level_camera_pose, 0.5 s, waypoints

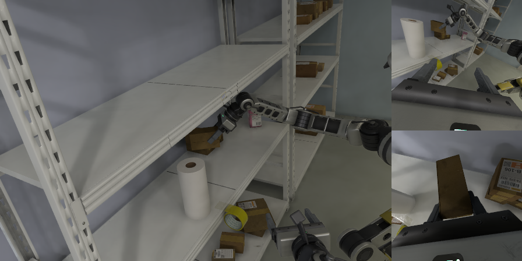R -17 610 1160, -73 68 0, 0 0 100, 51. L 165 581 619, -5 18 98, 100 1 5, 90. Camera 1360, -6 44 90, 99 13 0
R496653540427568500500500600051 L541645405495518598600501505090

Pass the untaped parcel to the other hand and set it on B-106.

R489649562433568528538500592048 L541645405494518598600500506090
